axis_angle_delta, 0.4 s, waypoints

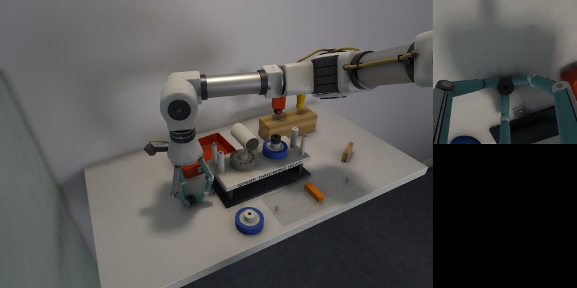R 540 -278 13, 1 1 -100, -14 -99 -1, 21, tips 0 -17 199, 15 9 199, -14 8 199. Base. Camera 260 207 586, 31 -75 -58, -94 -35 -4

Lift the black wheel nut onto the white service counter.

position: 0.0 0.0 0.0; gripper: 2.4; thumb: 0.0 -0.2 0.0; index: 0.1 0.0 0.0; middle: -0.2 0.1 0.0
base: 0.0 0.0 0.0
